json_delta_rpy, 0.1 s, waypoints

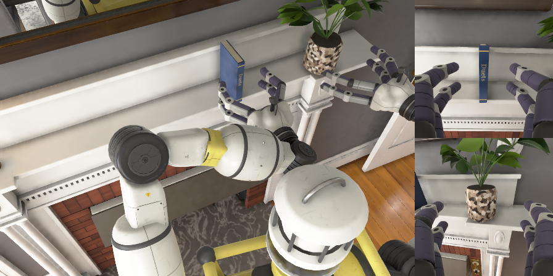R 666 -463 1389, 94 31 -9, 32 -95 0, 202, tips 29 -117 235, 29 117 235, -29 117 235, -29 -117 235. L 657 -48 1417, 99 17 0, 17 -99 0, 130, tips 29 79 235, 29 -77 235, -29 -77 235, -29 77 235. Camera -189 274 2287, 60 -13 -79, -24 -97 -2

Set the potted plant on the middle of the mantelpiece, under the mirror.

{"right": {"position": {"x": 30.2, "y": 16.3, "z": -0.3}, "rotation": {"roll": 0.3, "pitch": -0.1, "yaw": -0.3}, "thumb": {"thumb_x": 0.0, "thumb_y": 0.2, "thumb_z": 0.1}, "index": {"index_x": 0.0, "index_y": -0.3, "index_z": 0.1}, "middle": {"middle_x": 0.0, "middle_y": -0.2, "middle_z": 0.1}, "ring": {"ring_x": 0.0, "ring_y": 0.2, "ring_z": 0.1}}, "left": {"position": {"x": -73.2, "y": -9.4, "z": 5.1}, "rotation": {"roll": -0.7, "pitch": 4.0, "yaw": 0.5}, "grip": 0.99, "thumb": {"thumb_x": 0.0, "thumb_y": 34.0, "thumb_z": 0.2}, "index": {"index_x": 0.0, "index_y": -34.3, "index_z": 0.2}, "middle": {"middle_x": 0.0, "middle_y": -39.3, "middle_z": -0.8}, "ring": {"ring_x": 0.0, "ring_y": 39.4, "ring_z": -0.8}}}
